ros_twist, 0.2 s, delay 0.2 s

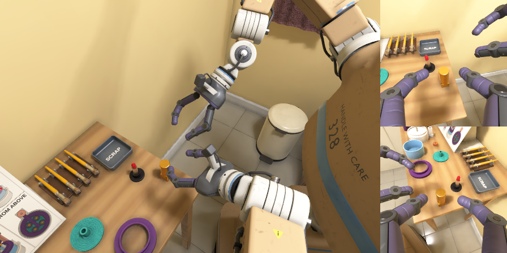R 439 -120 189, 57 55 -61, 68 -73 -2, 45, tips 0 -33 146, 0 29 146. L 431 -23 173, 70 -54 -48, -61 -79 0, 46, tips 0 32 146, 0 -31 147. Base. Camera 387 259 666, 5 -63 -78, -100 -9 1

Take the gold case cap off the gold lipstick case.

right_twist: {linear: {x: 0.000, y: 0.000, z: 0.000}, angular: {x: 0.00, y: 0.00, z: 0.00}}
right_gripper: {position: 0.048}
right_thumb: {thumb_x: 0.000, thumb_y: 0.000, thumb_z: 0.000}
right_index: {index_x: 0.000, index_y: 0.000, index_z: 0.000}
left_twist: {linear: {x: 0.000, y: 0.000, z: 0.000}, angular: {x: 0.00, y: 0.00, z: 0.00}}
left_gripper: {position: 0.047}
left_thumb: {thumb_x: 0.000, thumb_y: 0.000, thumb_z: 0.000}
left_index: {index_x: 0.000, index_y: 0.000, index_z: 0.000}
cmd_vel: {linear: {x: 0.000, y: 0.000}, angular: {z: 0.00}}
